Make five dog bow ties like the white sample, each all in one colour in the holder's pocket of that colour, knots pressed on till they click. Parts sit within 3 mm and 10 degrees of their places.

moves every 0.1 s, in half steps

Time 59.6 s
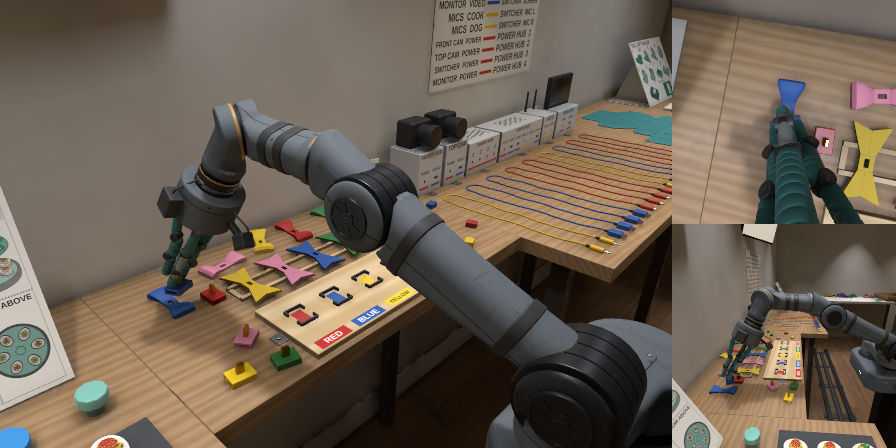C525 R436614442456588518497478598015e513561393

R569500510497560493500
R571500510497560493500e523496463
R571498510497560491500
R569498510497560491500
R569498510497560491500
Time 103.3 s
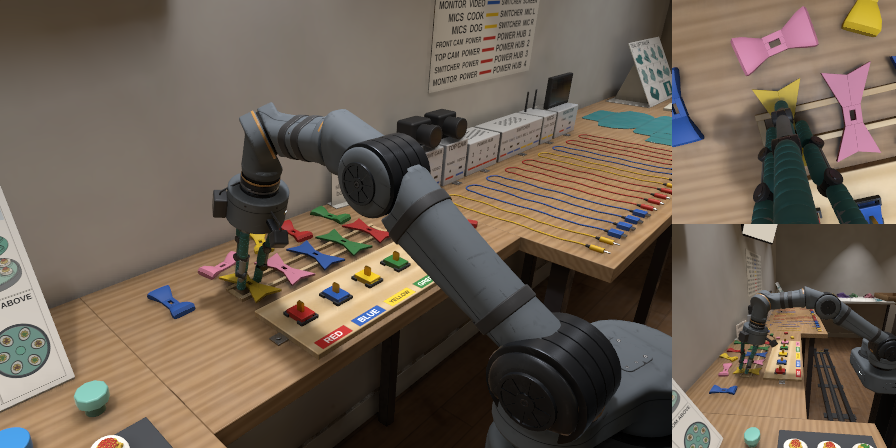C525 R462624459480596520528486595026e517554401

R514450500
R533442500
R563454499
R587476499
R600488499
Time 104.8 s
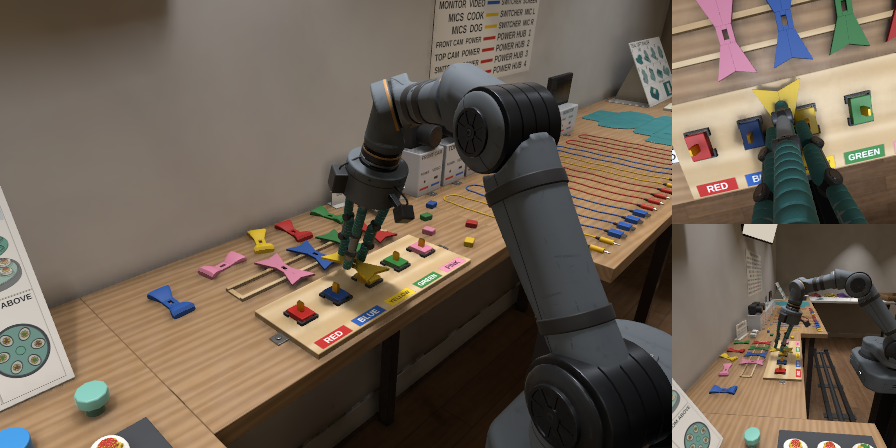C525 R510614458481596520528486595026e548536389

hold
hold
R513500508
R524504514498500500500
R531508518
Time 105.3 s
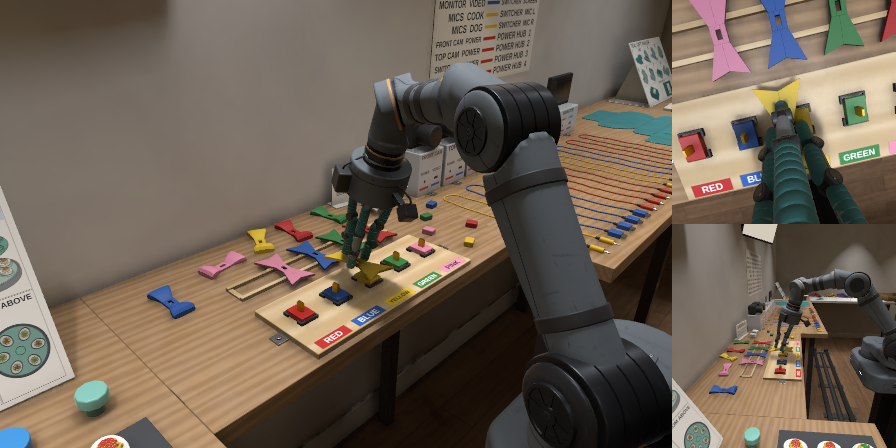C525 R512614460481596520528486595026e548537391

R528512517
R517512509
R506514503
R500516500
R500520500
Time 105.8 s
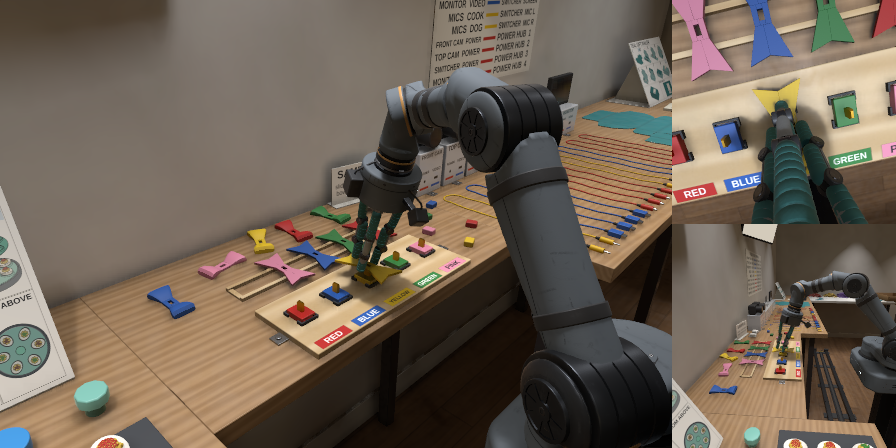C525 R516618462481596519528487595026e549537393

R500520500
R500516500
R500508500
hold
hold
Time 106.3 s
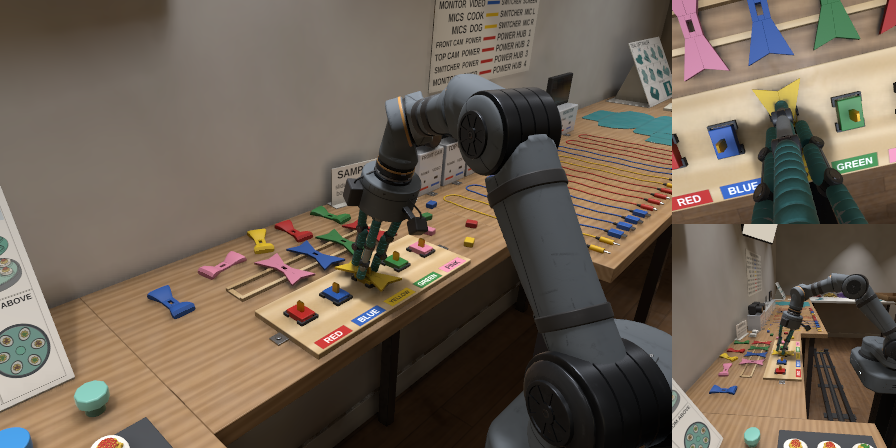C525 R516621462481596519528487595026e550538393

R500500500500500500514
hold
hold
hold
R500498500
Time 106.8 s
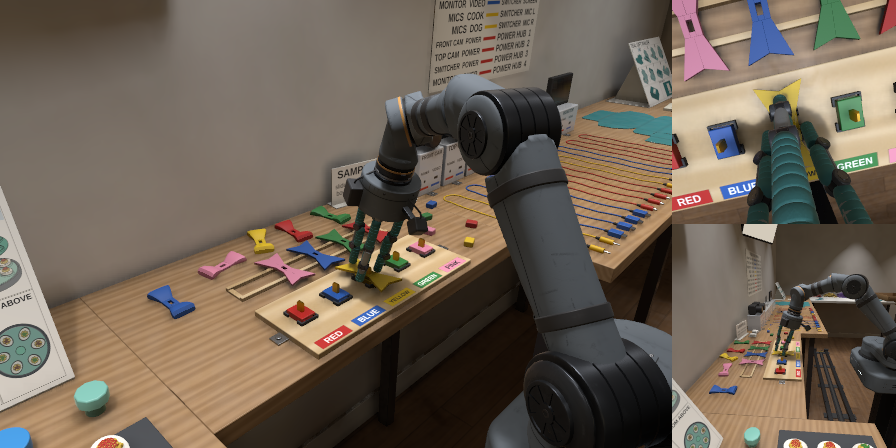C525 R516621462481596519528487595040e550538393

R500484502
R495470507
R471472529
R446484552500500500497
R431498571
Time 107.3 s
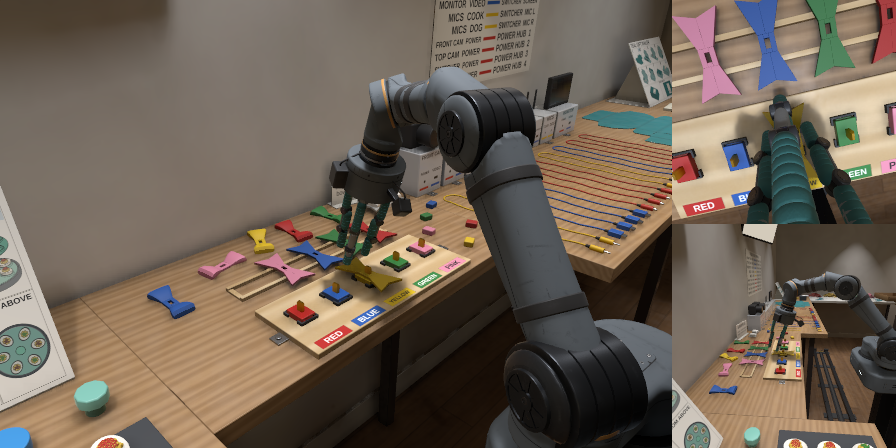C525 R508616470481596519528487595039e545539398

R426504576
R427508572
R434510566502498502500
R451510550
R468506533
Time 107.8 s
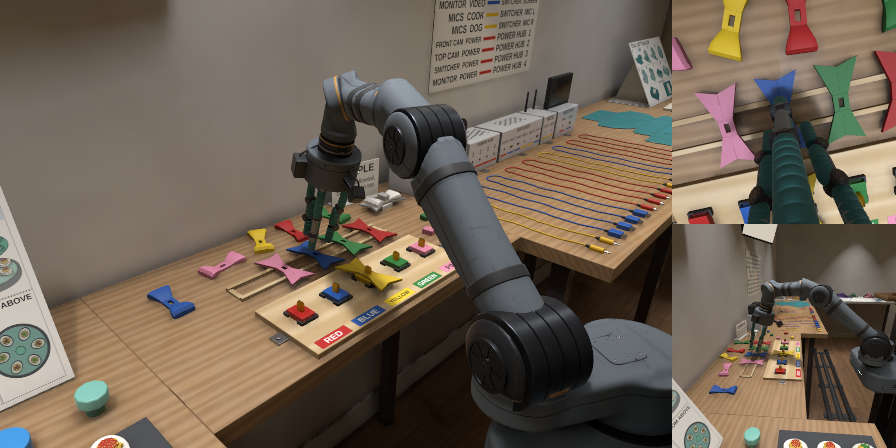C525 R492618486482597518527487595038e531549418

R483502515
R495500505504500503500
hold
R500498498
hold
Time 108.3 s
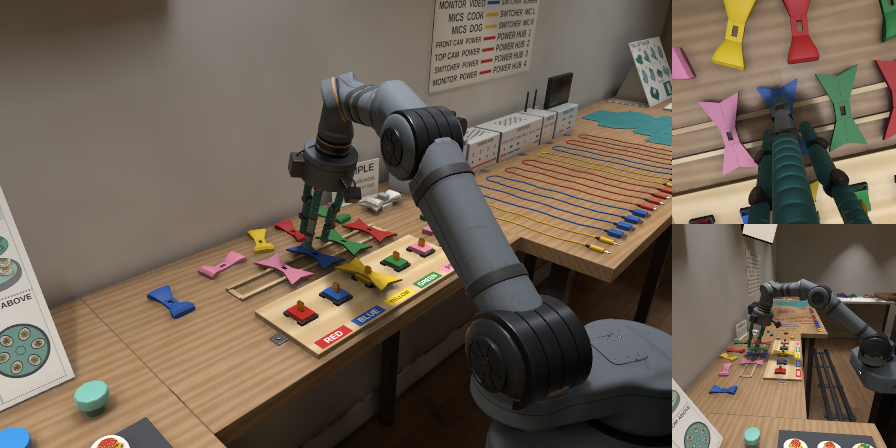C525 R491618487481596520527486595037e530550419

hold
R500510500
R500520500
R500528500
R500528500500502500500
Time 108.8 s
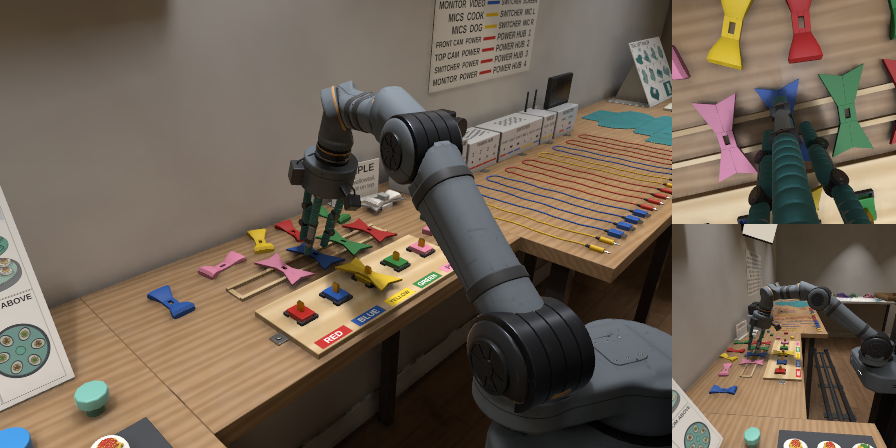C525 R491622487481596520528486595037e530551419

R500522500
R500516500500500500485
R500508500
R498502502
hold
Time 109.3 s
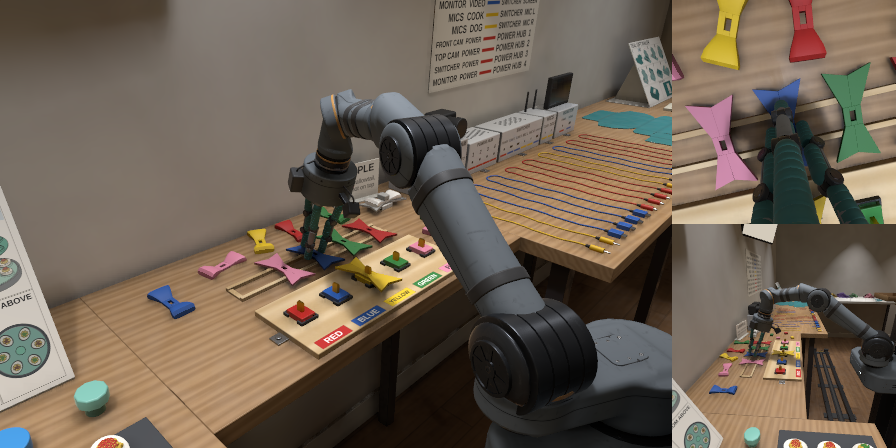C525 R490625488481596520528486595027e530552419

hold
hold
R502500500500500500495
hold
R500500500
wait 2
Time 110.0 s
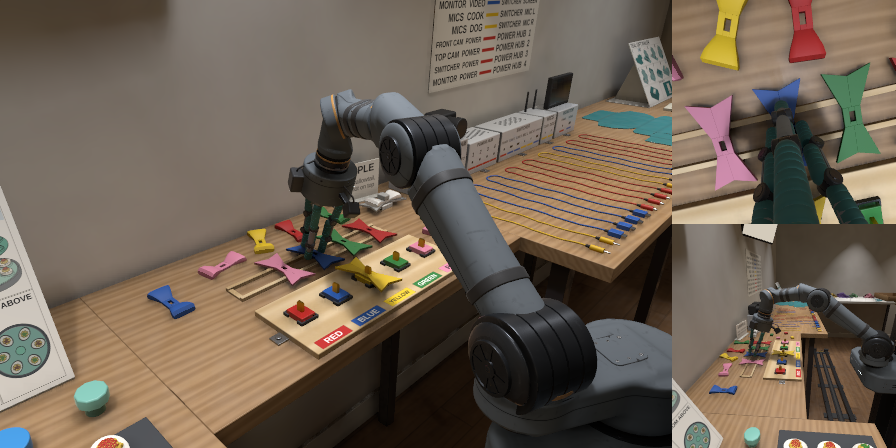C525 R491625488481596520528486595026e530552420

R500486500
R500470498
R504450489
R510440475
R521454447e518468452
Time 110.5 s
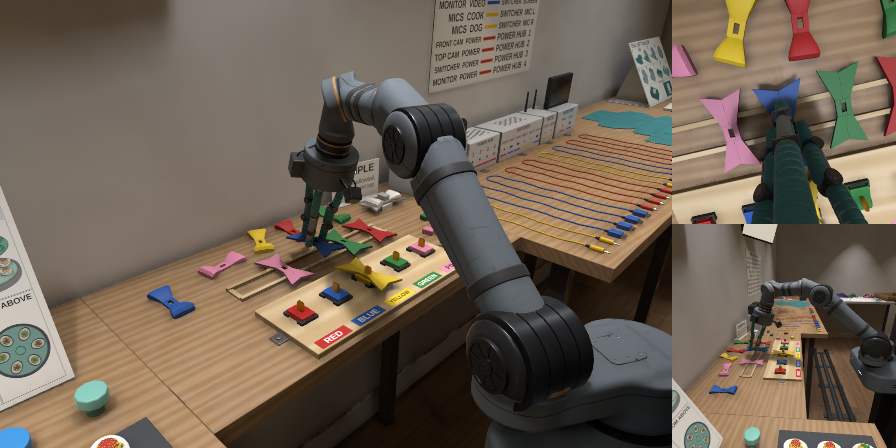C525 R491616485481596520528486595026e531547417

R532476422e529468424
R536490409e537466413
R536496409e539468413
R533504416
R529508426
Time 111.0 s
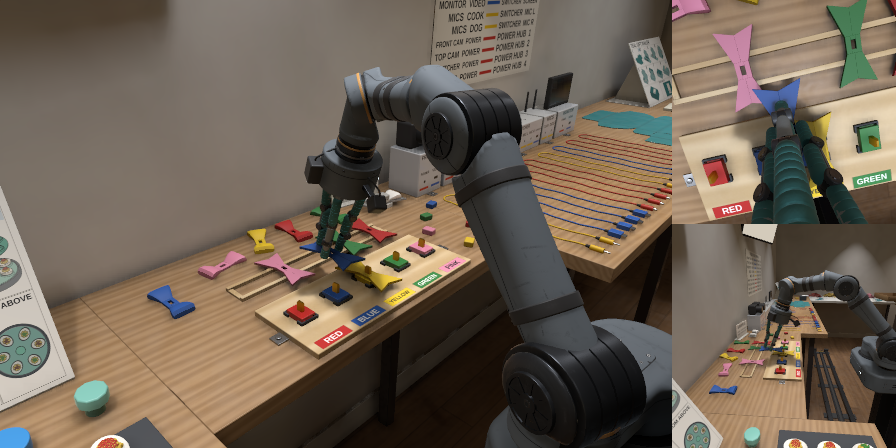C525 R500613463480596521528485595026e541539395

R522508445
R514506466
R507504485
hold
hold
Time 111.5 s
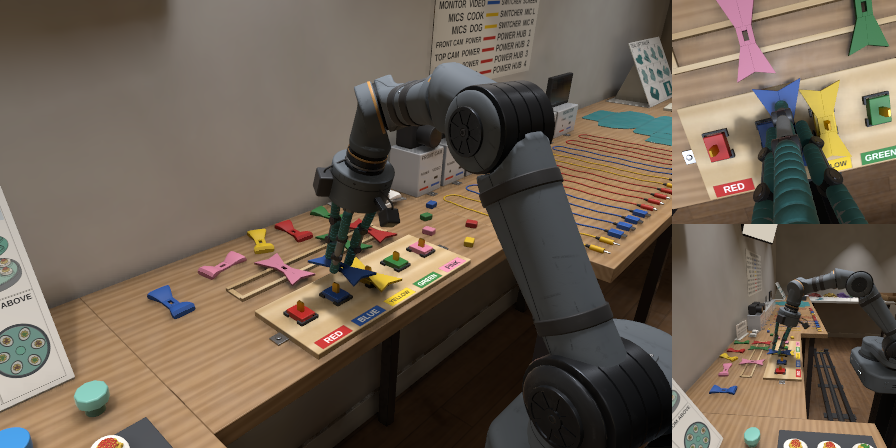C525 R504614455481596520528486595026e545536388

hold
R496502487
R491504472
R488506463
R490508466
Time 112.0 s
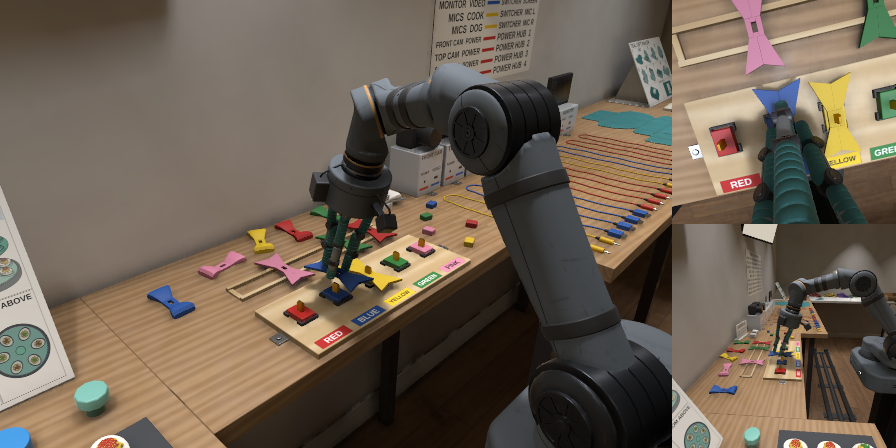C525 R502615450481596520528486595026e546535384

R495514481498500500500e500492488
R499516494
R500518502
R500520500
R500518498
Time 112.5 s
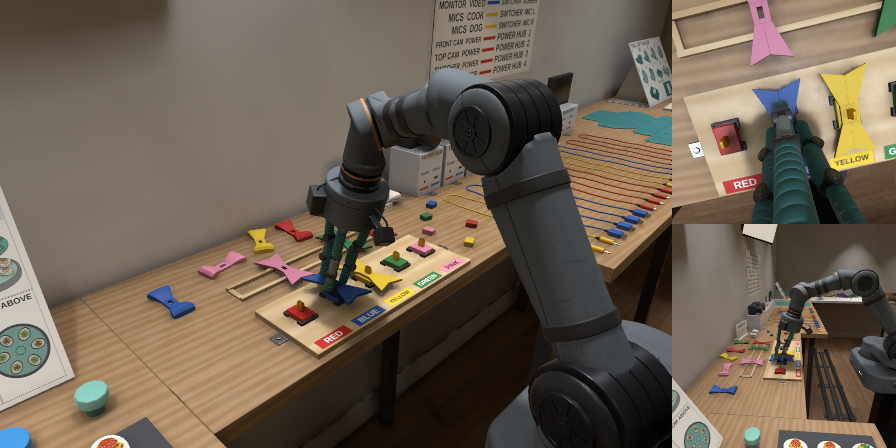C525 R501619447481596519528487595026e545535384

R500516500
hold
R500504500
hold
hold
R500500500500500500514
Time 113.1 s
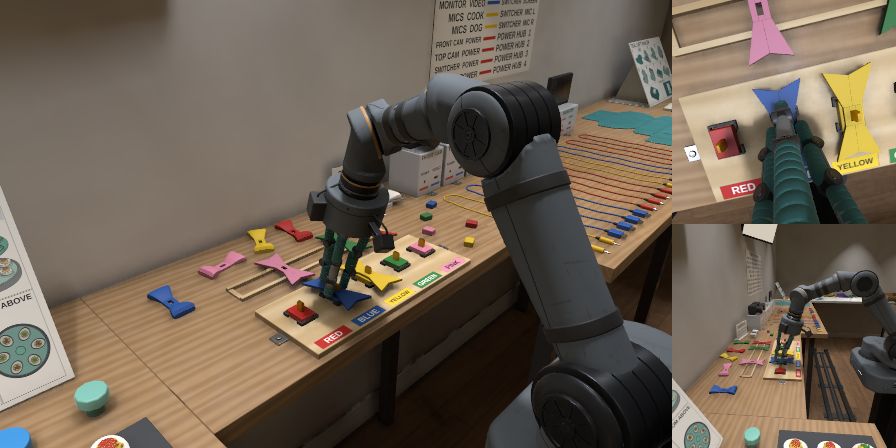C525 R501621447481596519528486595026e545535384

hold
hold
hold
hold
hold
R500492500
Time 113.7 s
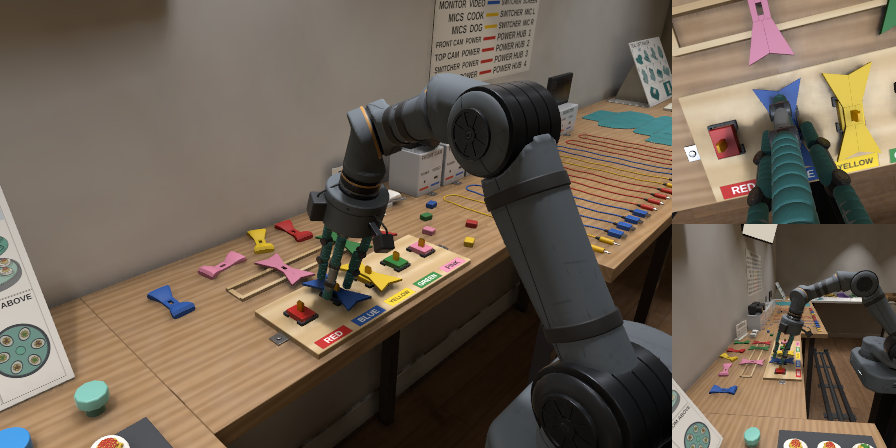C525 R501621447481596519528487595041e545535384

R498476502
R483470515
R458478541
R438492564500500500497
R426502576
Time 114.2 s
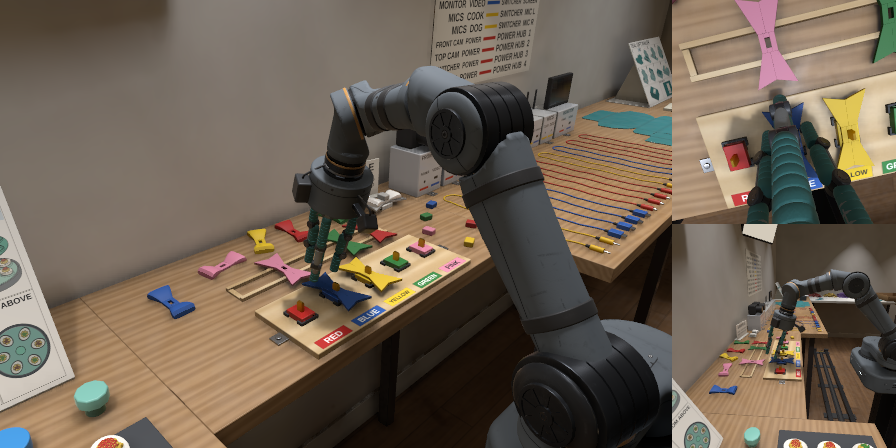C525 R494616455481596519528486595040e538537391

R426506576
R429510571
R443510559
R458508541
R478502523
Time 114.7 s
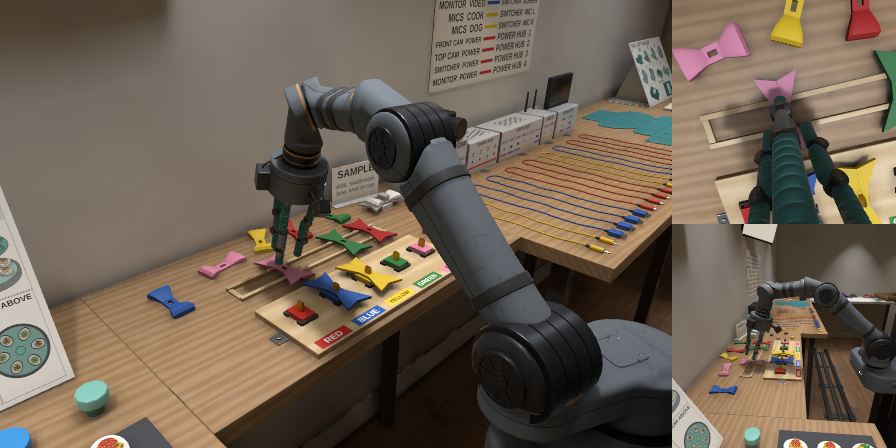C525 R477618472482596519528487595038e525546409

R490500508
R498500502502498502500
hold
R500500500
R500504500
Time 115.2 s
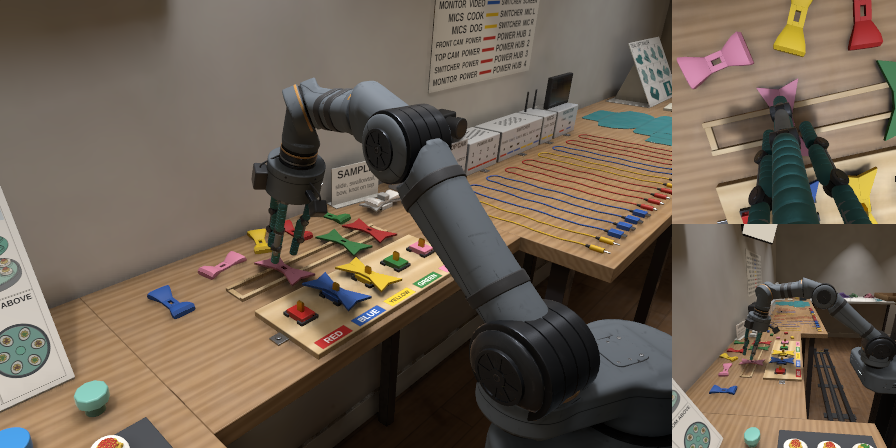C525 R476618473481596519527486595037e524547410

R500514500
R500522500500502500500
R500528500
R500526500
R500520500
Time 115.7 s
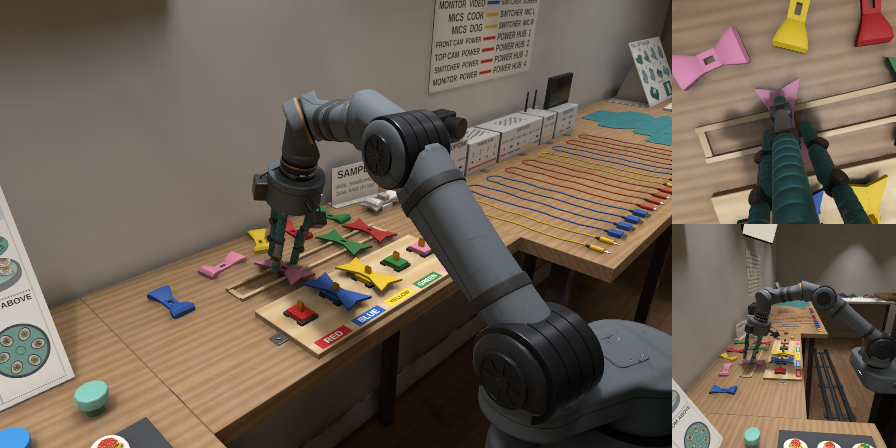C525 R476624473481596520528486595037e524549410

R500510502500500500485
R500504502
hold
hold
hold
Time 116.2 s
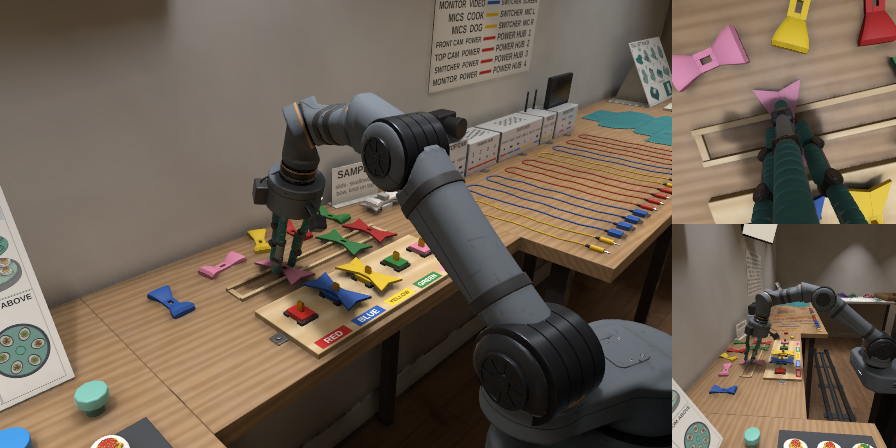C525 R476625473481596520528486595027e524550410

hold
R500500500500500500495
hold
hold
R500484500
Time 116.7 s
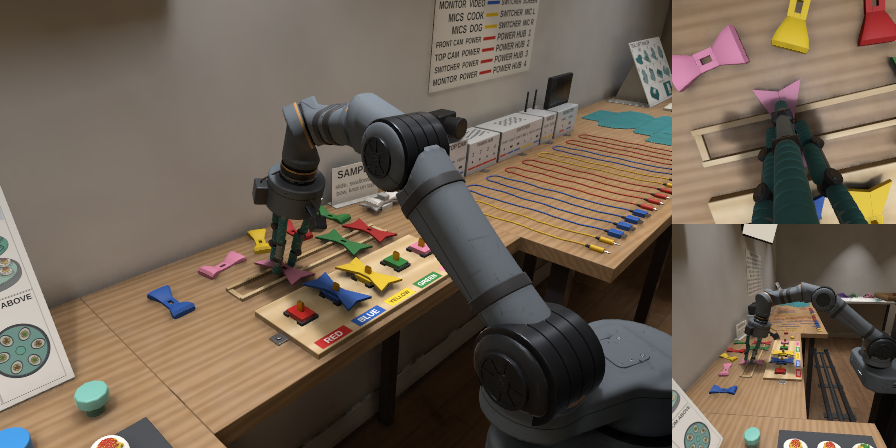C525 R476625473481596520528486595026e524550410

R502466500
R517448505
R539440509
R569456514e539476497
R592480520
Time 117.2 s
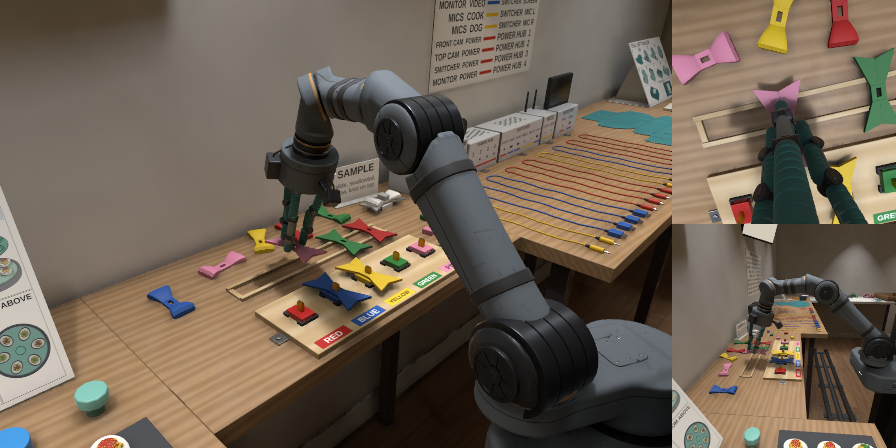C525 R484613475480596520528486595026e529543409

R602492522
R603494524
R603494524
R604496522
R604498522
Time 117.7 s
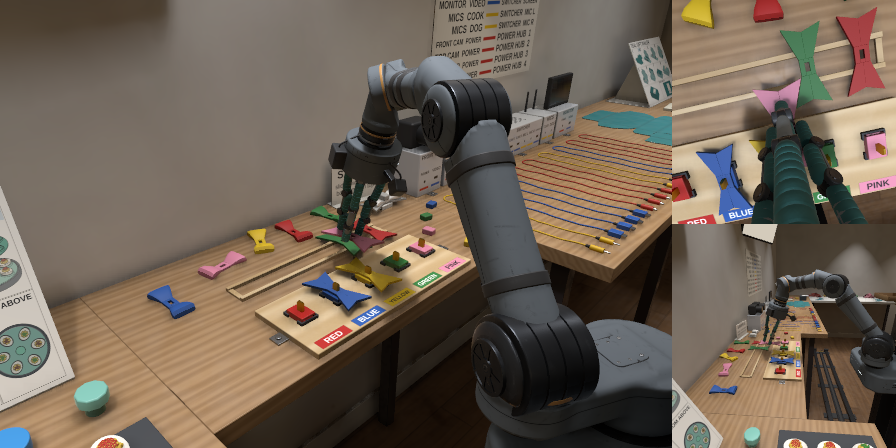C525 R512612481480596520528486595026e543538410

R601500524500500498500
R596506523e539500511
R584510519e534504514
R563510513e526508515
R541508509e517506509
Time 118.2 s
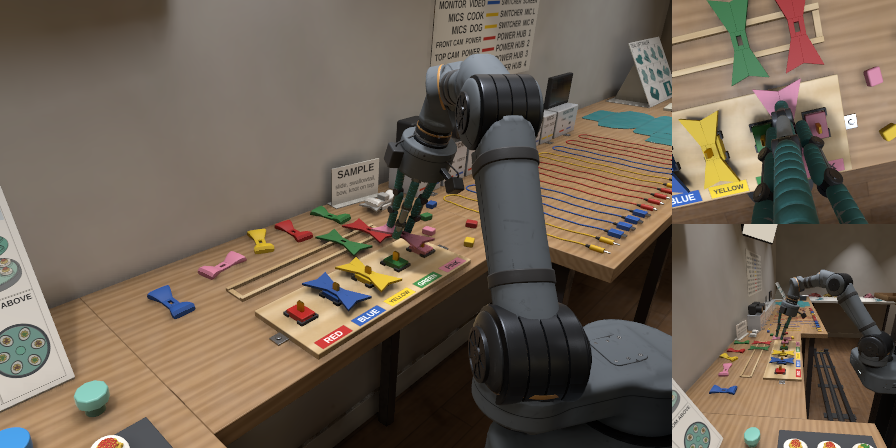C525 R535613486480596520528486595026e553538413

R518506503e506500503
R506502501
hold
hold
R513502508
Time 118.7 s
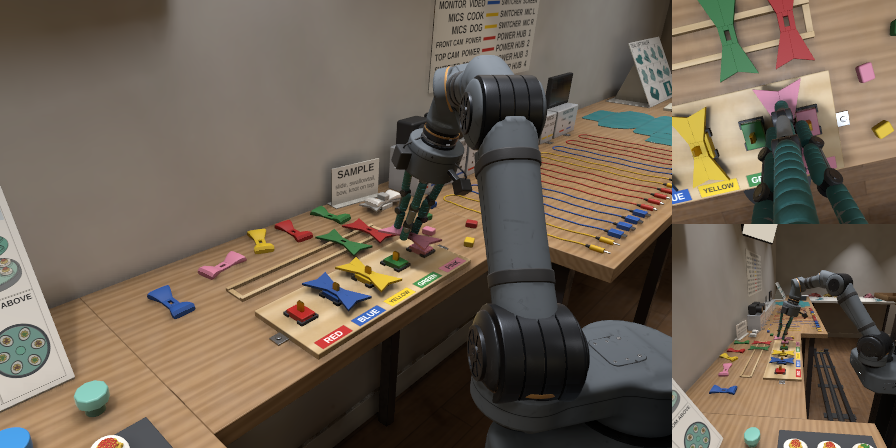C525 R538614487481596520528486595026e554538413

R526504515498500500500
R533508520
R531512518
R519514509
R508514503
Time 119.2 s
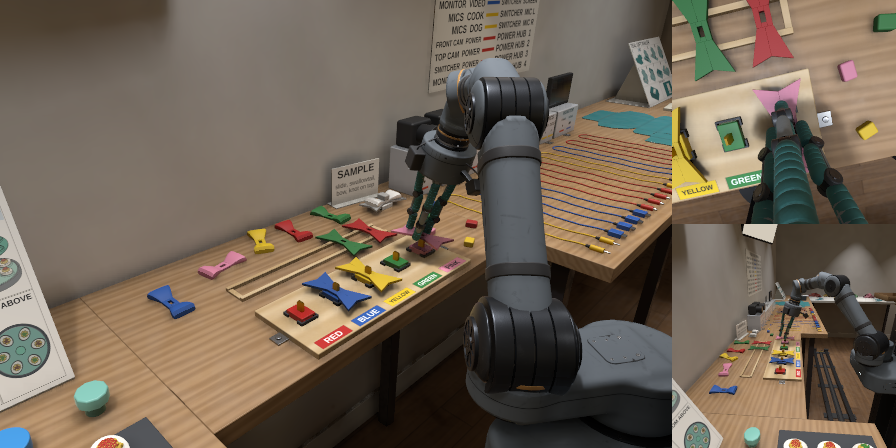C525 R545616491480596519528487595026e556540418

R500516500
R500520500
R500520500
R500516500
hold
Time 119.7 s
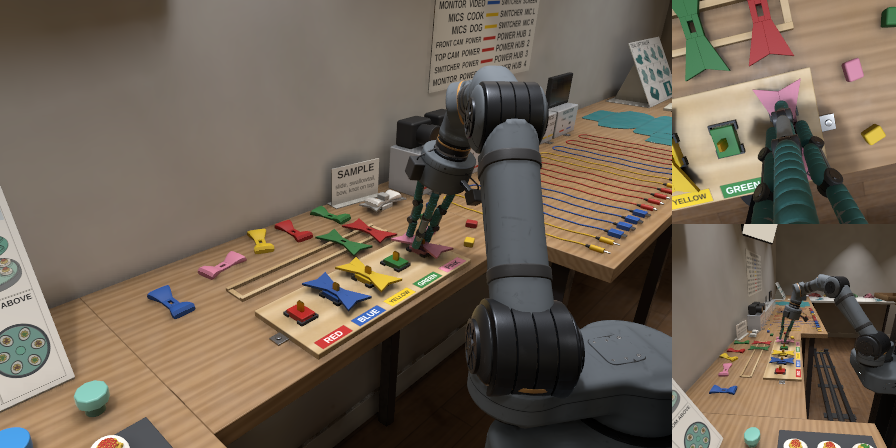C525 R545621491481596519528487595026e557541418

R500502500
hold
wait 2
R500502500498500500514
hold
hold
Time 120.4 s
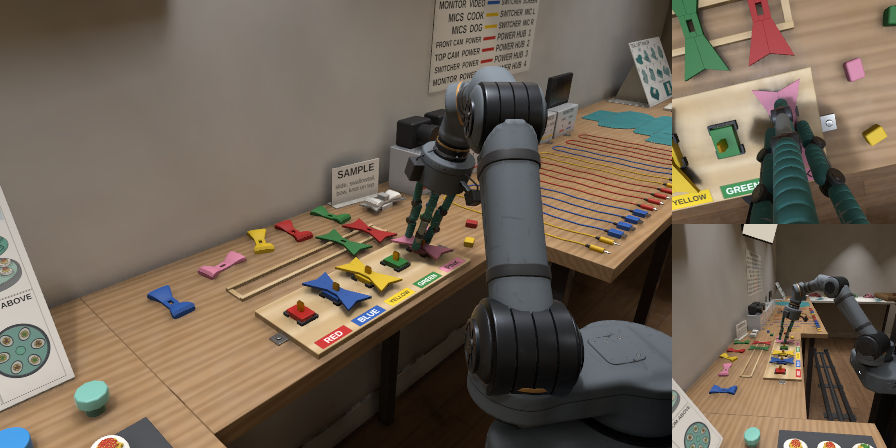C525 R545621491481596518528488595034e556541419

hold
hold
hold
R500496500
R498482502
R493470507
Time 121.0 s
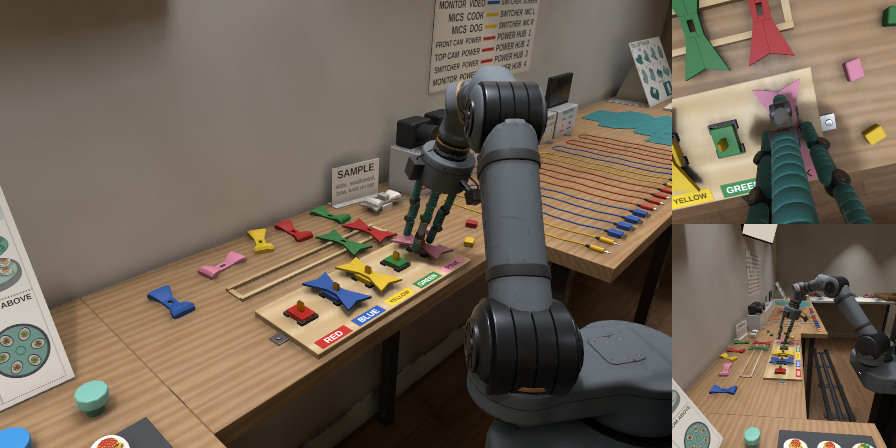C525 R545620491481596518528488595040e556541419

R473472528502500500500
R448484552502500500497
R431496571
R424504576e463544573
R428508573
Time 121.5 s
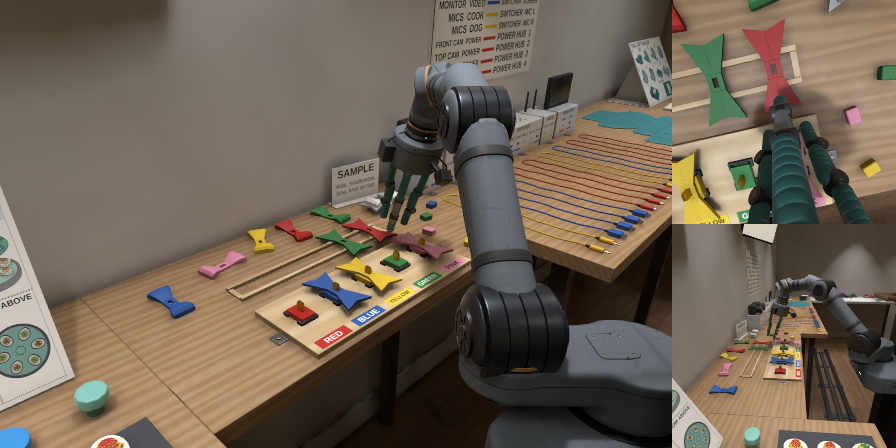C525 R531616505481597518528487595038e549546432

R434510566
R450510552504500503500
R468508533
R485502514
R495498505
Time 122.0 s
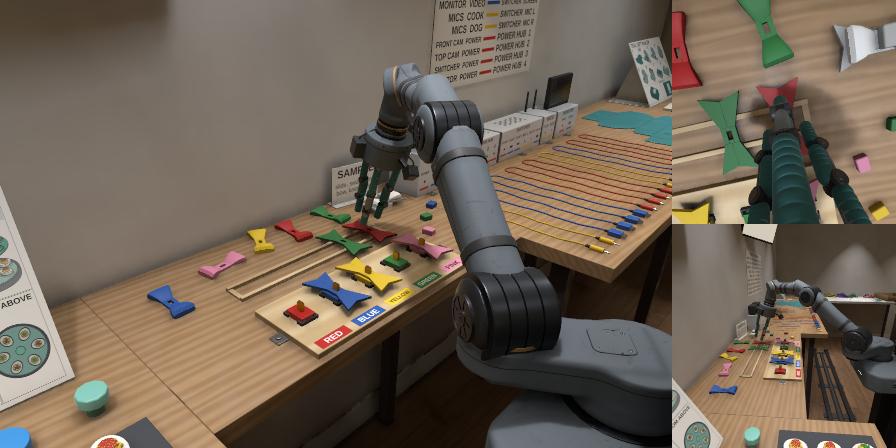C525 R520618516481596519528487595038e544552444

hold
hold
R500510500
R500520500
R500528500
